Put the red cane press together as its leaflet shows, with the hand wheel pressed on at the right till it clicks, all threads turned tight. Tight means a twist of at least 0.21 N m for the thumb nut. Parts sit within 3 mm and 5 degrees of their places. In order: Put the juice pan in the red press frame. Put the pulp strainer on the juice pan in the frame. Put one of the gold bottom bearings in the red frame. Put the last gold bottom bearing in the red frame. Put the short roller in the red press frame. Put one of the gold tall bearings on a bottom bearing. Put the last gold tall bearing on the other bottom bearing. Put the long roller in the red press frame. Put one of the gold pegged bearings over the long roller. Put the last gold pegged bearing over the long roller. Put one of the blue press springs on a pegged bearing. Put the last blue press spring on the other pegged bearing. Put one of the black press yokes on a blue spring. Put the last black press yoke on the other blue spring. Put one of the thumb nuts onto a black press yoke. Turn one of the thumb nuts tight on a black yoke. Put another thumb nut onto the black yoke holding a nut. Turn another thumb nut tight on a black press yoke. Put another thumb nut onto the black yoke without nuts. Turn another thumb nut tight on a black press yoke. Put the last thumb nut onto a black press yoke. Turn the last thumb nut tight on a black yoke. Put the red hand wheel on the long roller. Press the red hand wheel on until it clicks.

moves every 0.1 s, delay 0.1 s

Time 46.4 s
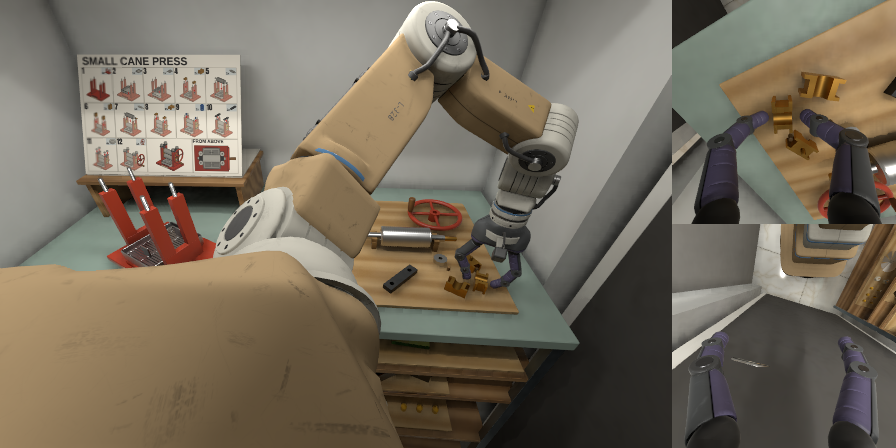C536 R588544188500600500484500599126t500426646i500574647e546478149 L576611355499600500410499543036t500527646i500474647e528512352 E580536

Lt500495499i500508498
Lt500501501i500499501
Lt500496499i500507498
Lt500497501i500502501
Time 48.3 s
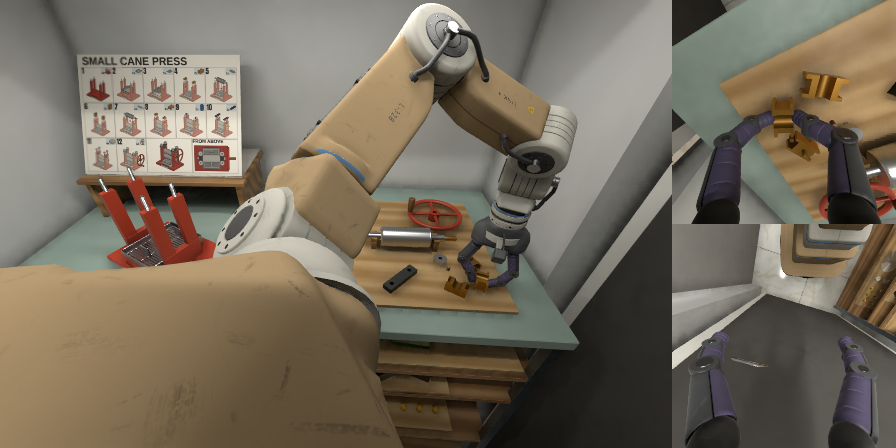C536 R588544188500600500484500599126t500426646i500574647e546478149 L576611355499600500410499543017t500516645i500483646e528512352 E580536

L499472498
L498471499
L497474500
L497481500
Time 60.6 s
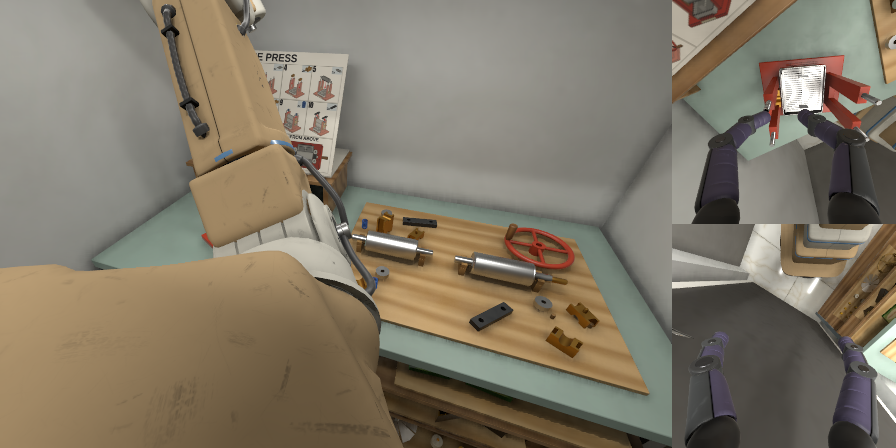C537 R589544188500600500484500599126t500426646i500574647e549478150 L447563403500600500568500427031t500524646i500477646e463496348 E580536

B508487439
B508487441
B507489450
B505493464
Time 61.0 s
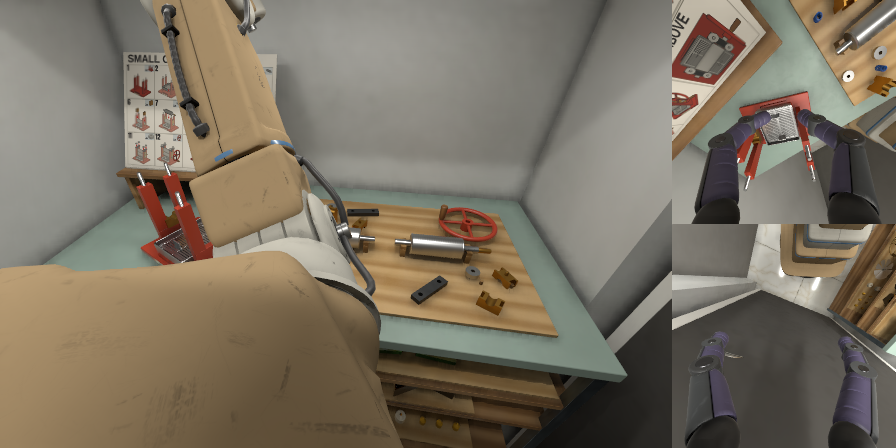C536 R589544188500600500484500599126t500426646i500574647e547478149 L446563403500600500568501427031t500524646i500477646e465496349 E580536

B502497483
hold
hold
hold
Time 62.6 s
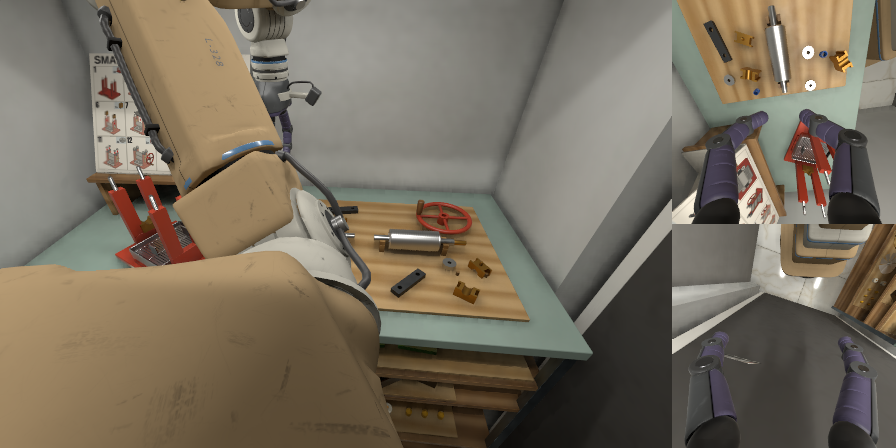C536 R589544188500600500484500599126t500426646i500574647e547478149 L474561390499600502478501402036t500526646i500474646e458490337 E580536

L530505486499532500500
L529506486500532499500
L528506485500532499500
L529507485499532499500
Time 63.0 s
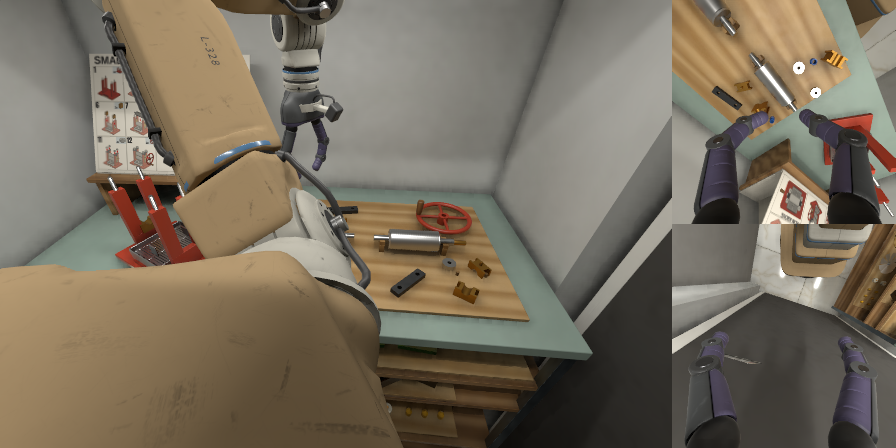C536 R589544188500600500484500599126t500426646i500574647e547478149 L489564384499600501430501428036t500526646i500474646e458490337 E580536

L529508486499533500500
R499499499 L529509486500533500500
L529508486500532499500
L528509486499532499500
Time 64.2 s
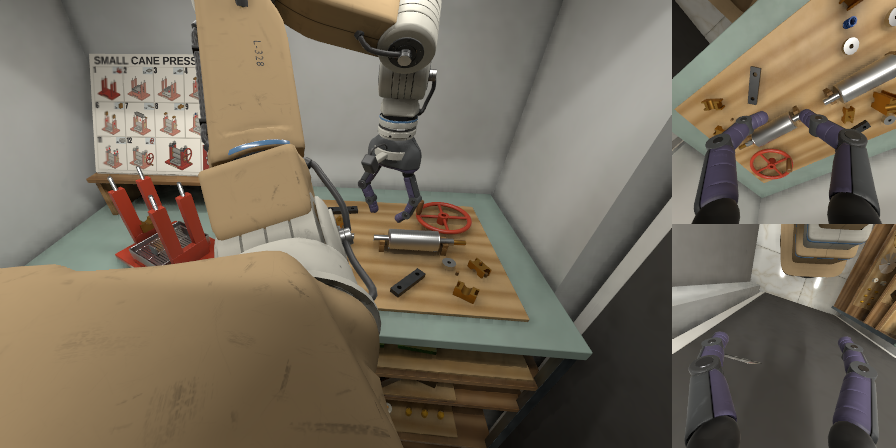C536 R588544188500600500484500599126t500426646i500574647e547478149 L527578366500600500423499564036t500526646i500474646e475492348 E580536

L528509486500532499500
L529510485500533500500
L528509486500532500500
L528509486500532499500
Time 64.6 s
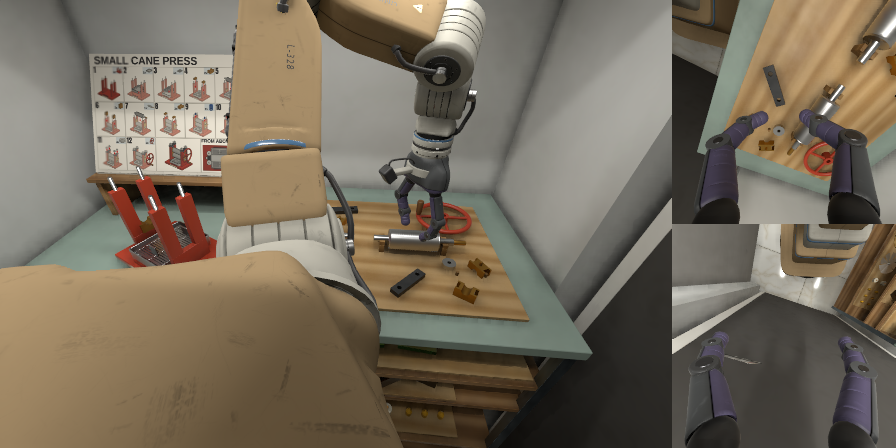C536 R588544188500600500484500599126t500426646i500574647e547478149 L539582361499600500457499590036t500526646i500474646e487493352 E580536

L528510486500533499500e529503501
L529510486500533499500e530506501
L529509487500532499500e530509501
L528509487499532499500e529510501
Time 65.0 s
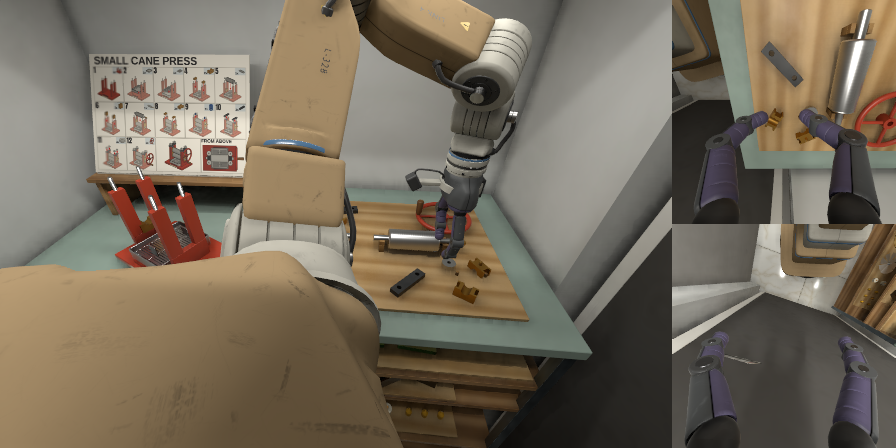C536 R588544188500600500484500599126t500426646i500574647e546478149 L553588355499600501511499599036t500526646i500474646e500494352 E580536

L527511486499532499500e530512501
L522513488500528499500e526511500
L517516491500524499500e523512500
L510518494500514499500e517515504
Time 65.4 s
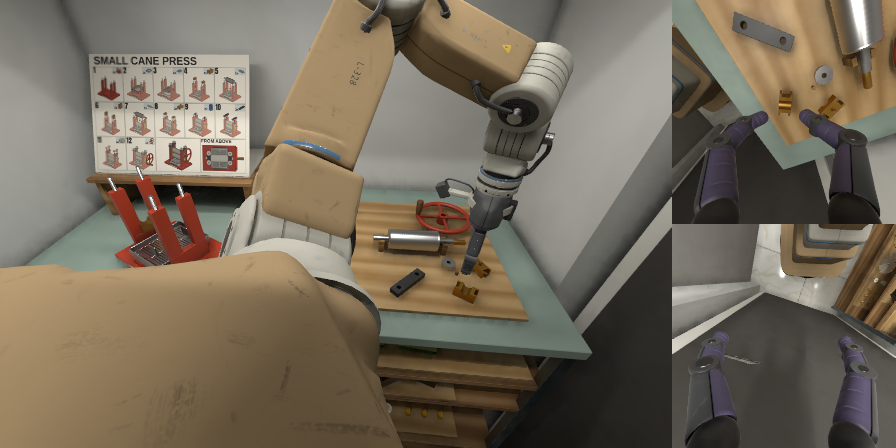C536 R588544188500600500484500599126t500426646i500574647e546478149 L564594350499600500554500584036t500526646i500474646e512498352 E580536

L504518497e511514505
L501511498e507509503
hold
hold
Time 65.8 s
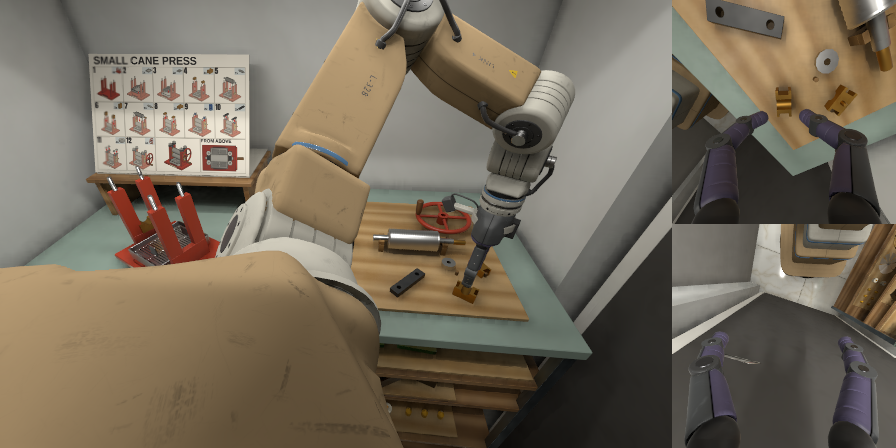C536 R588544188500600500484500599126t500426646i500574647e546478149 L566600349500600500560500580036t500526646i500474646e517503353 E580536

hold
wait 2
L500498500
hold
L500498499
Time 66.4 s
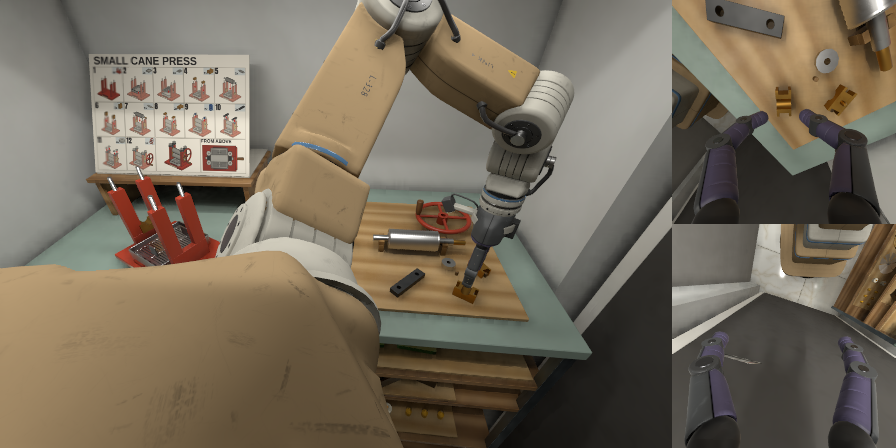C536 R588544188500600500484500599126t500426646i500574647e546478149 L566600349500600500560500580036t500526646i500474646e517503353 E580536

hold
hold
hold
L498511499500501500500
L497522499
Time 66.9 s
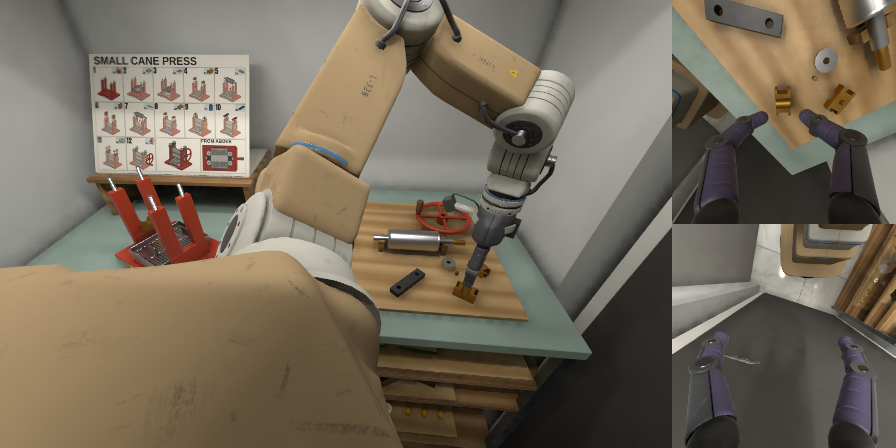C536 R588544188500600500484500599126t500426646i500574647e546478149 L567601349500600500560500580036t500526646i500474646e517503353 E580536

L498522499
L499514499
L499510499501500500500
L499508499t500498500i500503500
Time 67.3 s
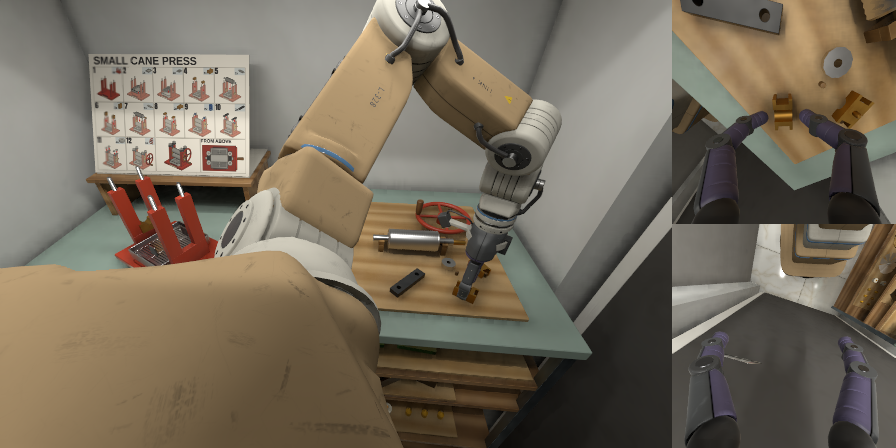C536 R588544188500600500484500599126t500426646i500574647e546478149 L566610349500600500560500580036t500526646i500474646e520507354 E580536

L499506499t500496499i500506499
L499503499t500498500i500503500
L499501499t500495499i500507499
L499499499t500501500i500500501
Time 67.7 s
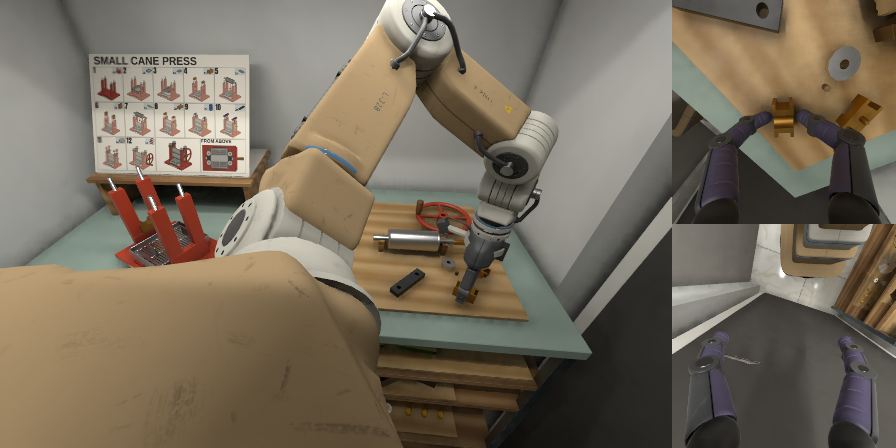C536 R588544188500600500484500599126t500426646i500574647e546478149 L566613349500600500560500580029t500523645i500477646e521509355 E580536

Lt500501501i500499501
Lt500497501i500503501
Lt500496500
Lt500495500i500505500
Lt500495500i500505500
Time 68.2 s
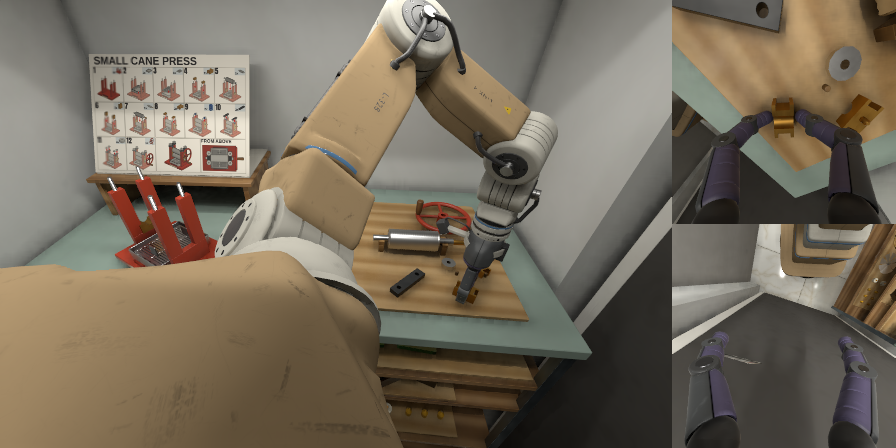C536 R588544188500600500484500599126t500426646i500574647e546478149 L566613349500600500560500580023t500520646i500480647e521509355 E580536

Li500500499
Lt500498499i500505498
Lt500492496i500514494
Lt500487494i500523490
Lt500485493i500525489
Li500523490
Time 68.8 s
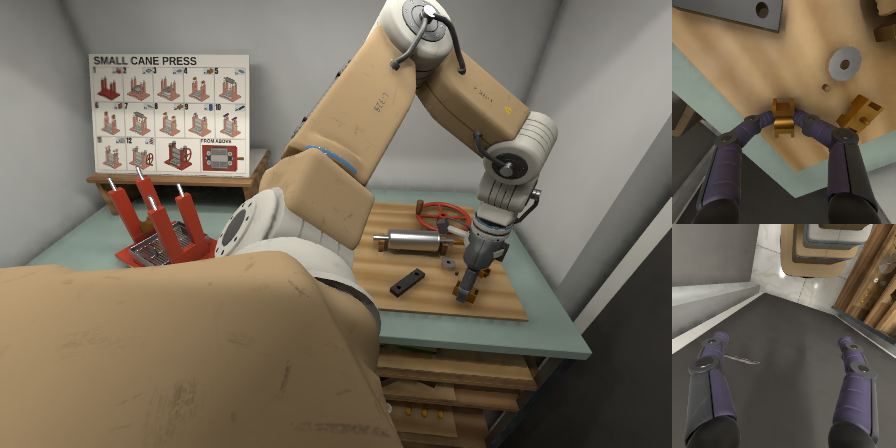C536 R588544188500600500484500599126t500426646i500574647e546478149 L566613349500600500560500580017t500517645i500483646e521509355 E580536

Lt500485494
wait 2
L499494499
L499489499
L499483499
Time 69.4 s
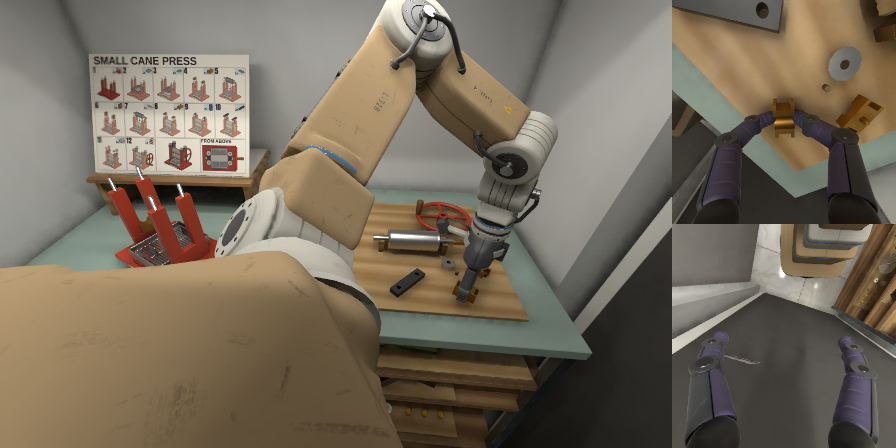C536 R588544188500600500484500599126t500426646i500574647e546478149 L566613349500600500560500580017t500517645i500484646e521509355 E580536

L499478499
L499473499
L499471499
L499476500
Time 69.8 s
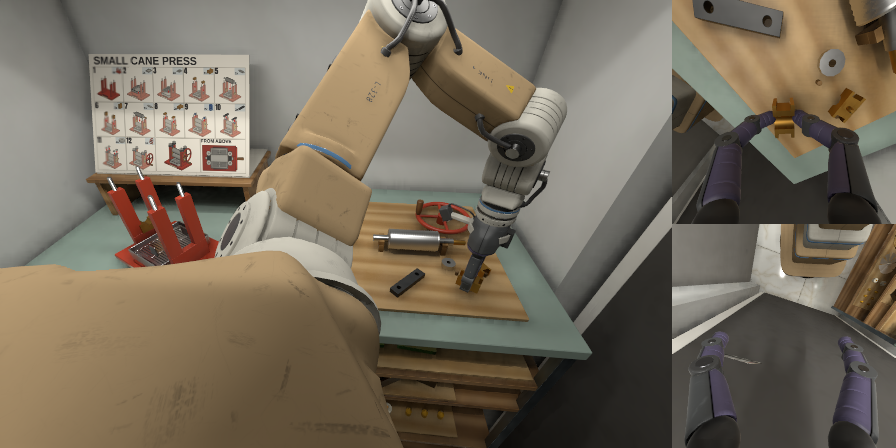C536 R588544188500600500484500599126t500426646i500574647e546478149 L566605349500600500560500580017t500517645i500484646e518504353 E580536

L498481500
L498489500
hold
hold
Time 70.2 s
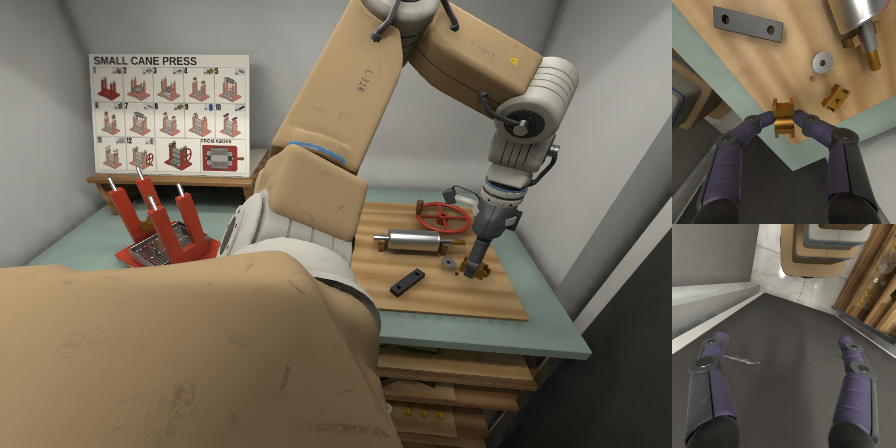C536 R588544188500600500484500599126t500426646i500574647e546478149 L566596349500600500560500580017t500517645i500484646e516501352 E580536

hold
B498498504
B493492517
B487483535
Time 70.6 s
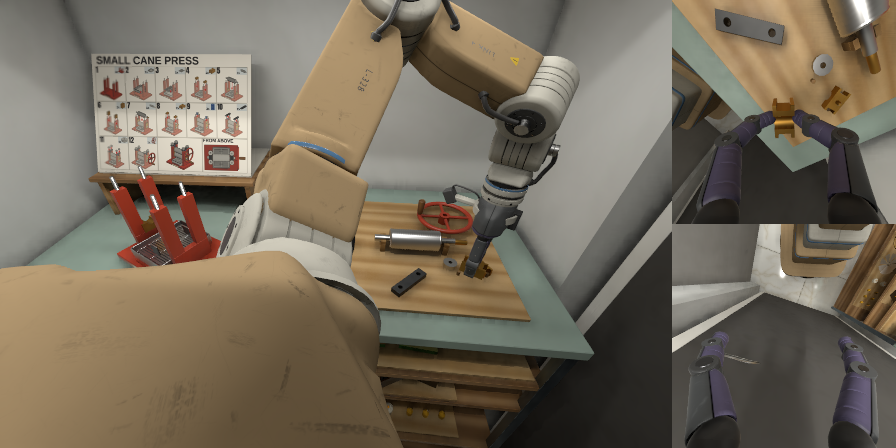C537 R588544188500600500484500599126t500426646i500574647e546478149 L566596349500600500560500580017t500517645i500484646e515501352 E580536

B481476551
B478473558
B479473557
B481476552
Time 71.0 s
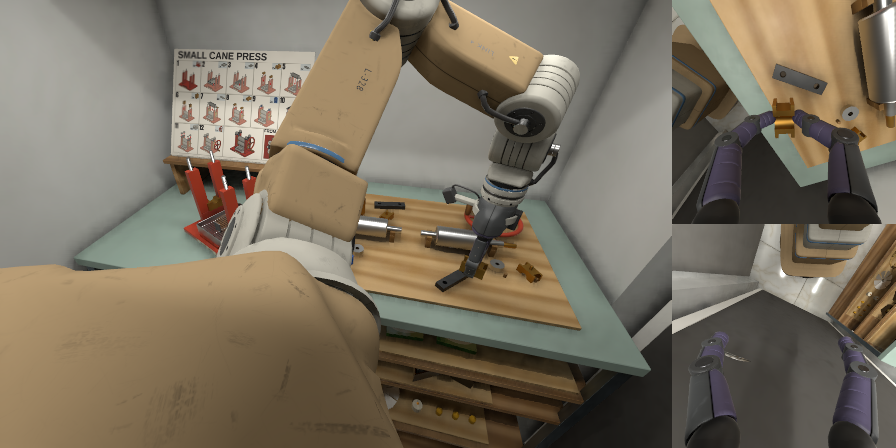C536 R588544188500600500484500599126t500426646i500574647e546478149 L566596349500600501561500580017t500517645i500484646e520501353 E580536

B486483537
B493491518
hold
hold
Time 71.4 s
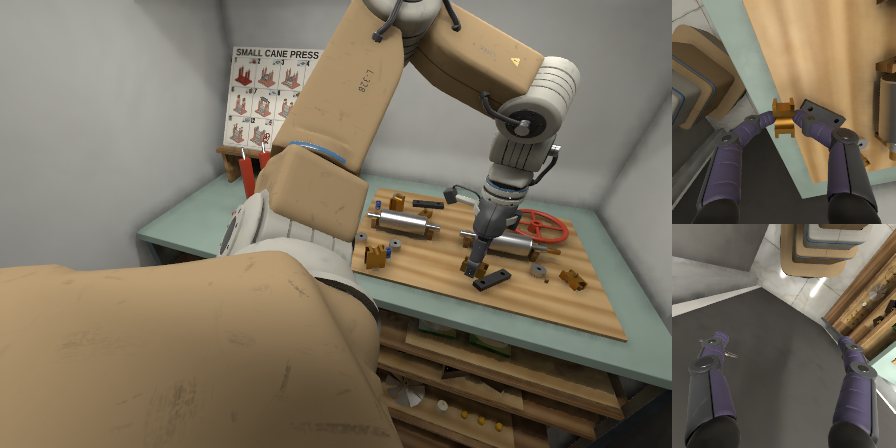C536 R589544189500600500484500599126t500426646i500574647e547478150 L566596350500600501561500580017t500517645i500484646e517501353 E580536

hold
hold
hold
hold
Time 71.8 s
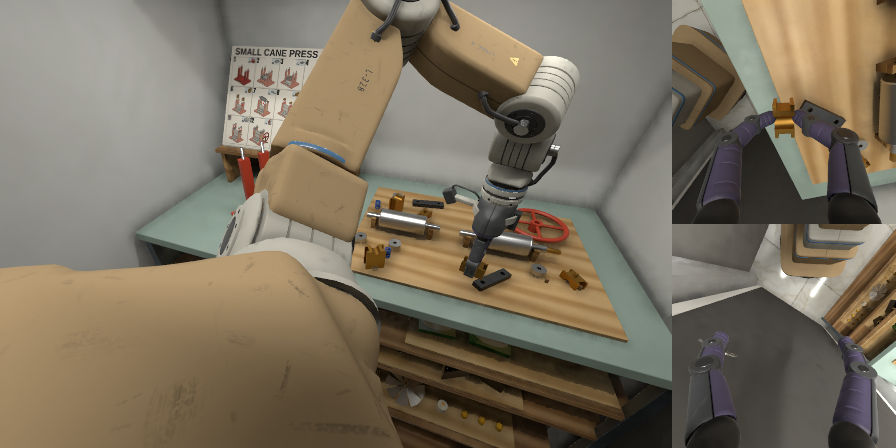C536 R588544188500600500484500599126t500426646i500574647e546478149 L566596349500600500560500580017t500517645i500484646e516501352 E580536

hold
hold
hold
L493488504500496500500
L486478511500491500500
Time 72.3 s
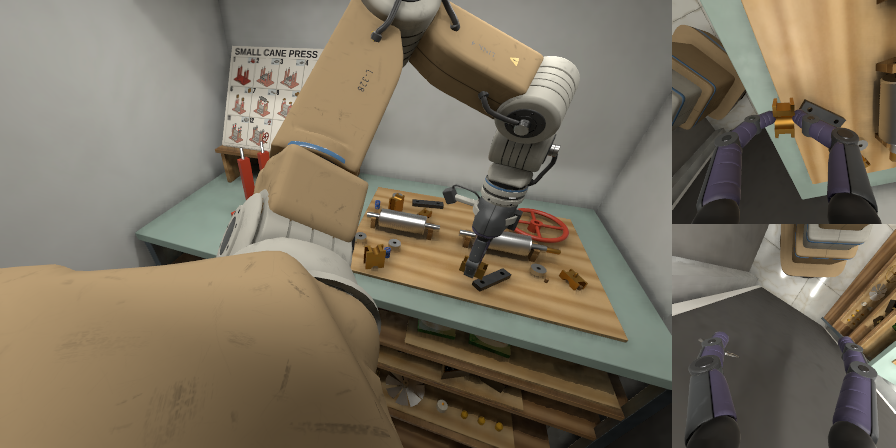C536 R588544188500600500484500599126t500426646i500574647e546478149 L566596349500600500560500580017t500517645i500484646e516501352 E580536

L477473521500486499500
L470472531500483500500
L467472535500482500500
L467473535500481501500e473493500
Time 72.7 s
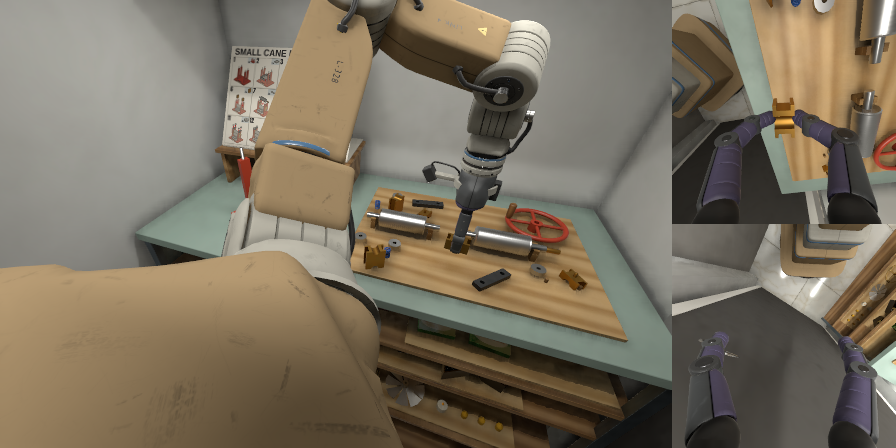C536 R588544188500600500484500599126t500426646i500574647e546478149 L557586359501600500544500590017t500517645i500484646e504499355 E580536

L466473535501481501500e478489494
L466472535501481501500e483485489
L465472536501481501500e487485487
L465473534501482501500e492489490
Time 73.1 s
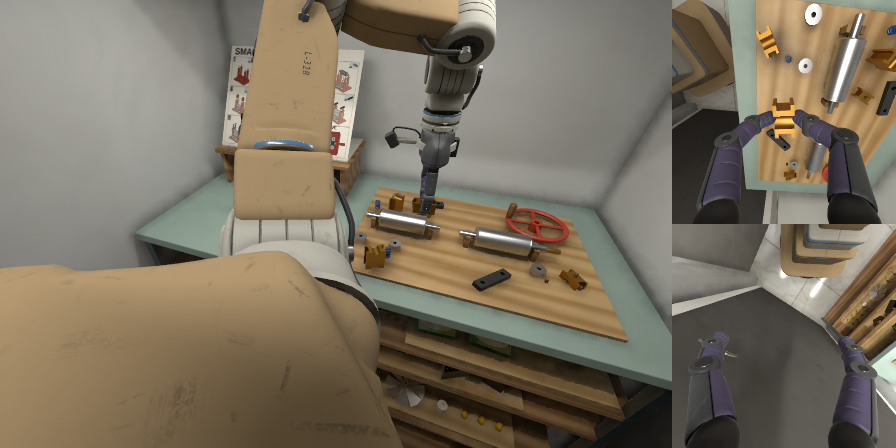C536 R588544188500600500484500599126t500426646i500574647e547478149 L545577372501600500521500598017t500517645i500484646e492495353 E580536

L461475533501481501500e493489490
L459478530501481501500e495489489
L455479528501481501500
L453482523501481501500e494494493
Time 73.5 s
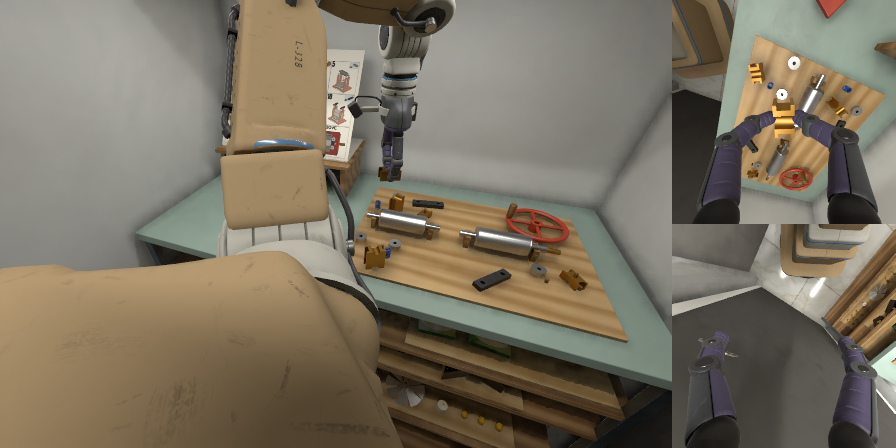C536 R588544188500600500484500599126t500426646i500574647e547478149 L529567387501600499493501600017t500517645i500484646e487490349 E580536

L450486519501481501500e491495493
L447489516501481501500e488498496
L447493511501482501500e485500498
L445496508500481501500e484499496
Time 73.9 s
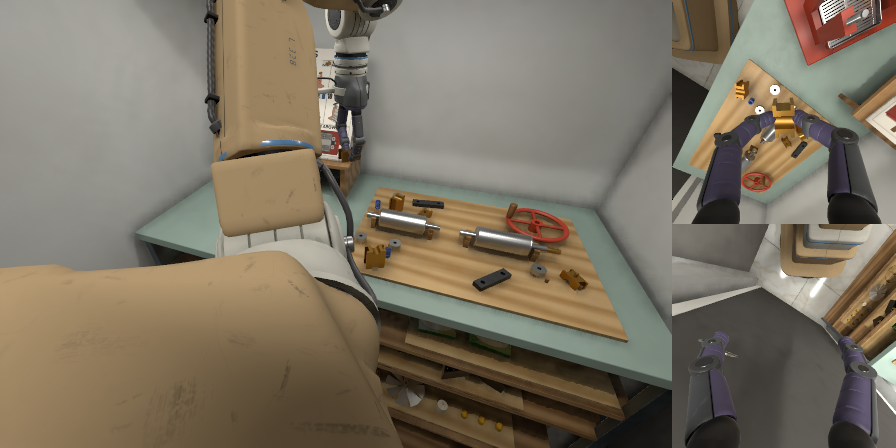C536 R588544188500600500484500599126t500426646i500574647e547478149 L506560398501600500462501592017t500517645i500484646e482488346 E580536

L444497506500481501500e485500496
L447499505501483501500e485503499
L457508504501486501500t500484493i500522491
L468518503500490501500
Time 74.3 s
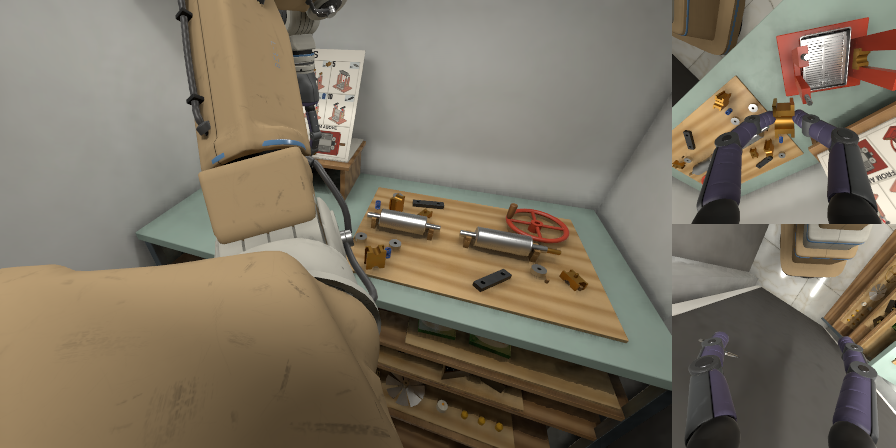C536 R588544188500600500484500599126t500426646i500574647e547478149 L483560402501600500438501578017t500517645i500484646e474489345 E580536

L483521501500495501500
L494519500
L499510499
hold
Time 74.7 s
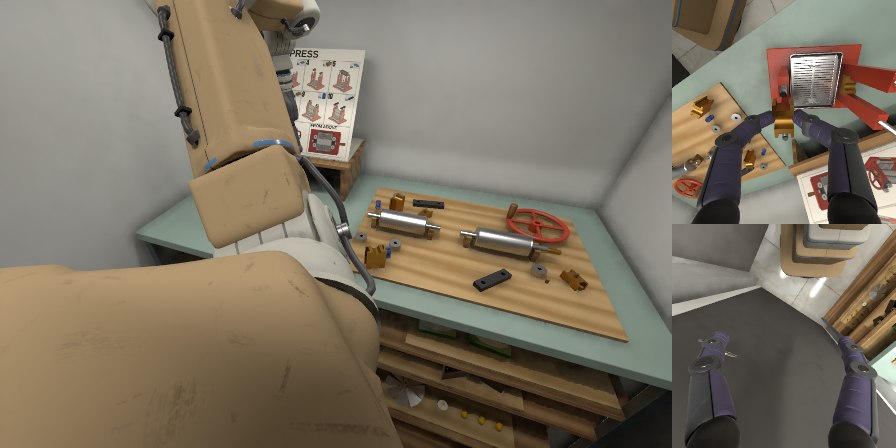C537 R589544188500600500484500599126t500426646i500574647e547478149 L474569403501600500431501572017t500517645i500483646e467494347 E580536

hold
L499498498
hold
hold
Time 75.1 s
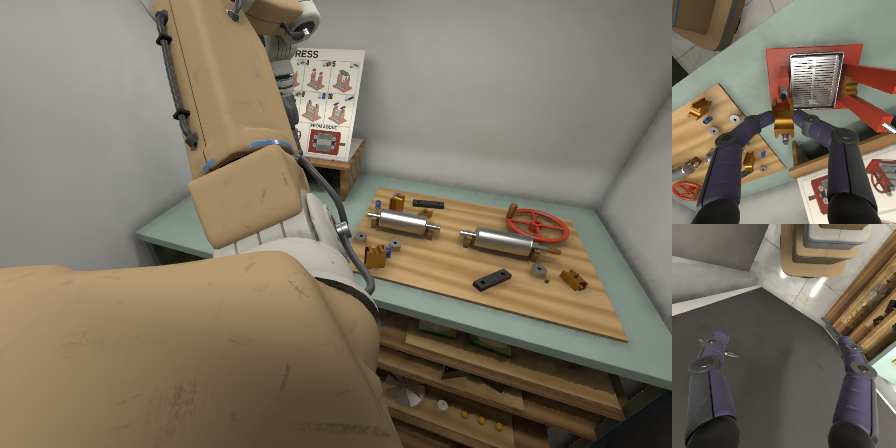C536 R589544188500600500484500599126t500426646i500574647e547478149 L474570403500600500431500572017t500517645i500483646e466494347 E580536

L498499499500500499500
L497500499
L498502499499500499500
L499502499
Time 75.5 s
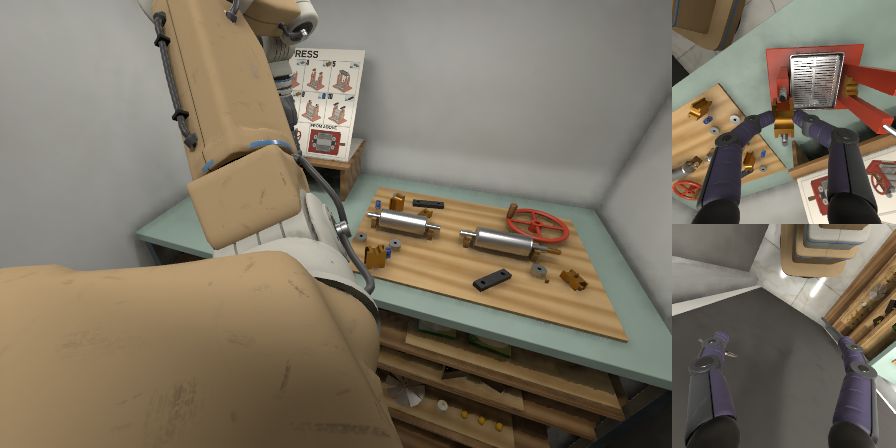C536 R588544188500600500484500599126t500426646i500574647e547478149 L474570403501600500431501572017t500517645i500483646e465495347 E580536

L499502499
L499502498
L499502498
L499501499
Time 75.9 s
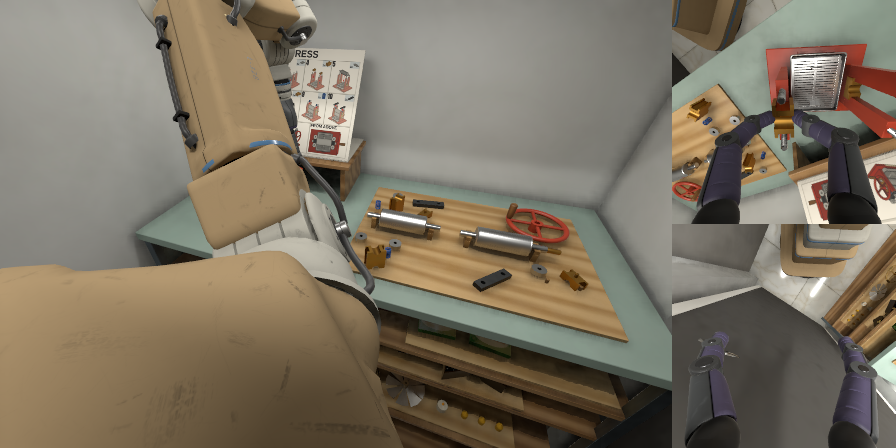C536 R589544188500600500484500599126t500426646i500574647e547478149 L474572403501600499431502572017t500517645i500483646e465496348 E580536

L499500499
hold
hold
hold
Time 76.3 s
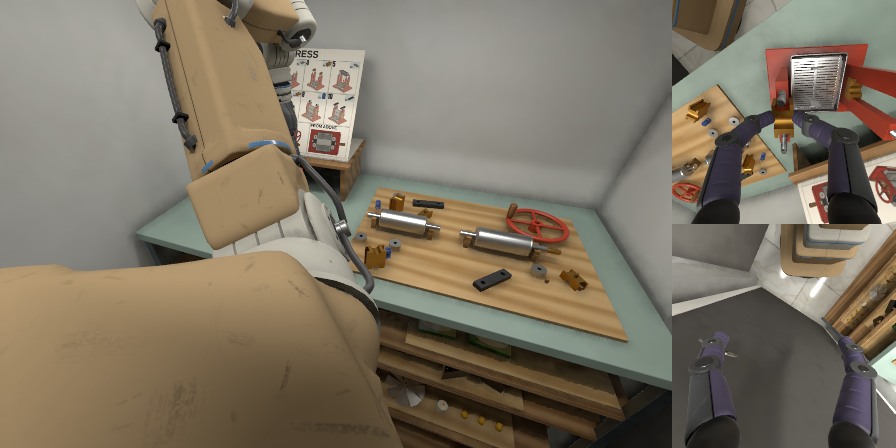C536 R589544188500600500484500599126t500426646i500574647e547478149 L474573403501600499431502572017t500517645i500483646e465496348 E580536

hold
hold
L498498498
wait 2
L499503499
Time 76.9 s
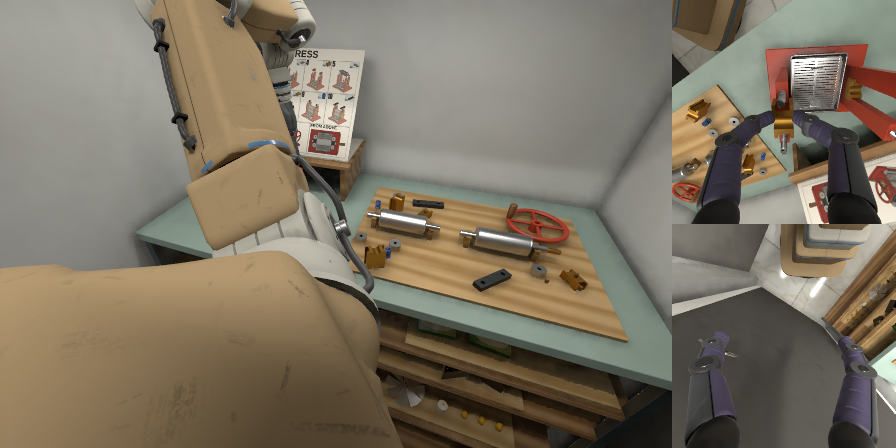C536 R588544188500600500484500599126t500426646i500574647e547478149 L473573403501600499431502572017t500517645i500483646e464496348 E580536

L499508499
L499513499
L499517498
L499523498
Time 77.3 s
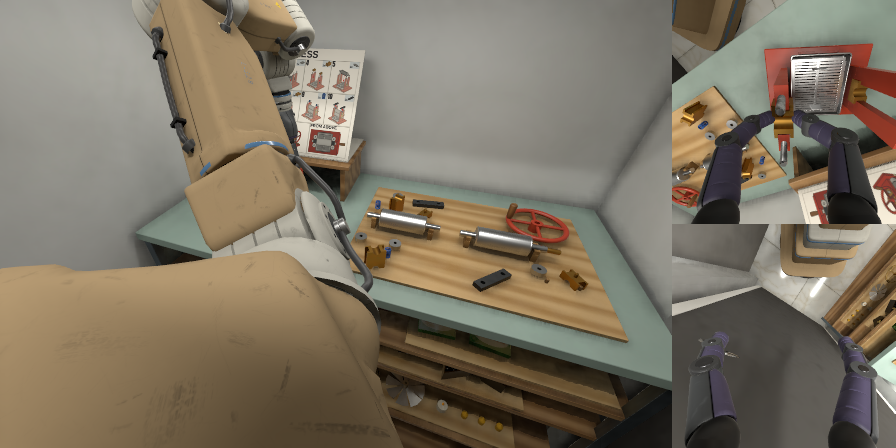C536 R588544188500600500484500599126t500426646i500574647e547478149 L473578403501600499431502572017t500516645i500483646e463498349 E580536

L498527499
L498529499
L499527499
L499520499
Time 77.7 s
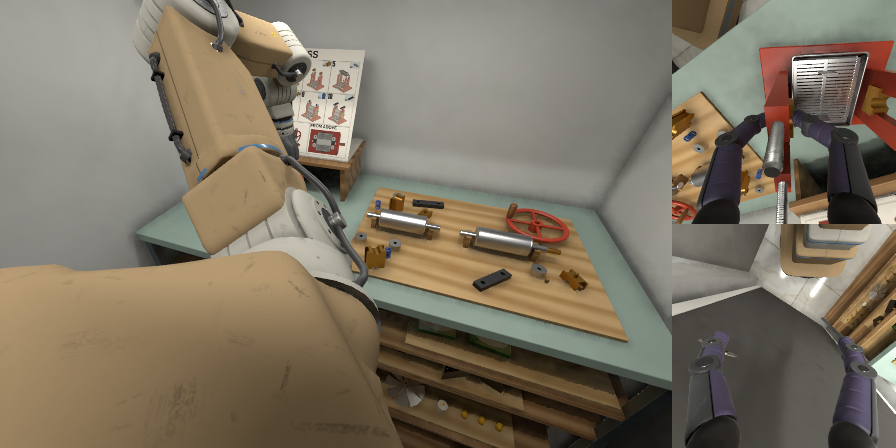C536 R588544188500600500484500599126t500426646i500574647e547478149 L473590403502600499431502572017t500516645i500483646e458504351 E580536

L499513498
L499507498
L499504499
L499501499
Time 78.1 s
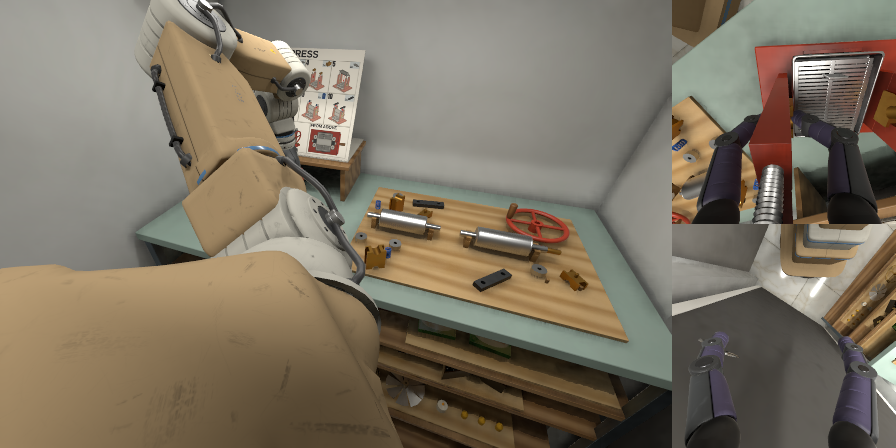C536 R588544188500600500484500599126t500426646i500574647e547478149 L474596403501600499431502572017t500516645i500483646e457508353 E580536

hold
hold
L499499499t500493498i500512496
Lt500499500i500501500
Lt500502500i500498500
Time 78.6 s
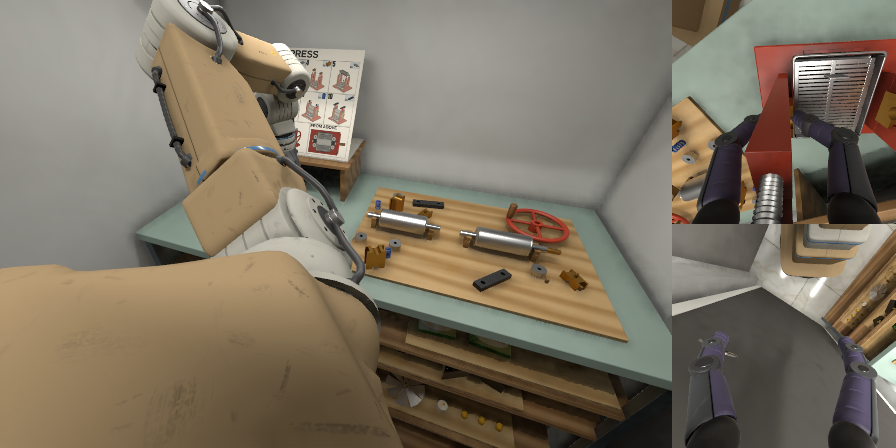C536 R588544188500600500484500599126t500426646i500574647e547478149 L474597403501600499431502572017t500516645i500483647e457508353 E580536

Lt500504500i500496500
Lt500506500i500495500
hold
Li500497500
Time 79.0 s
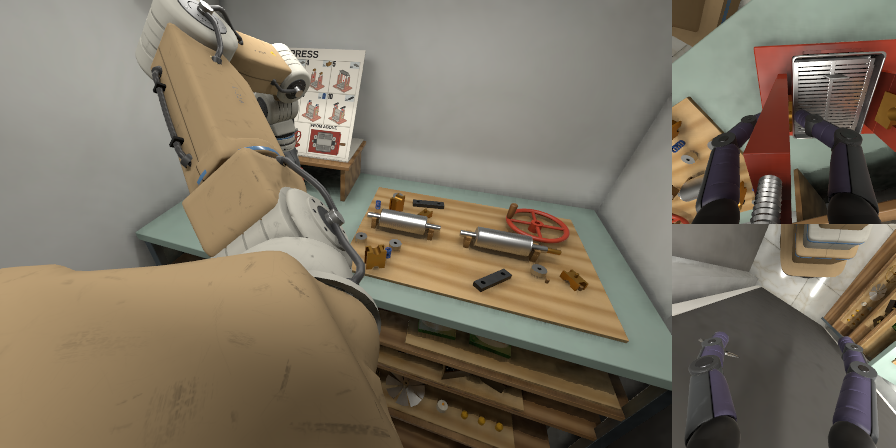C536 R589544188500600500484500599126t500426646i500574647e547478149 L473597403501600499431502572025t500521645i500479647e457508353 E580536

Lt500502500
L499491498
L499479498
L500466499
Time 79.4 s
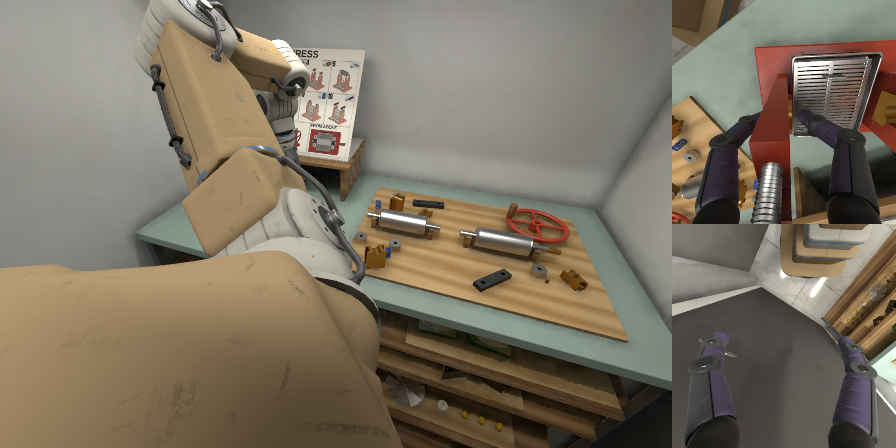C537 R589544188500600500484500599126t500426646i500574647e547478149 L473595403501600499431502572032t500524646i500476647e457508353 E580536

L499453499
L499447498
L499445499
L508451499500499500500t500512501i500488500
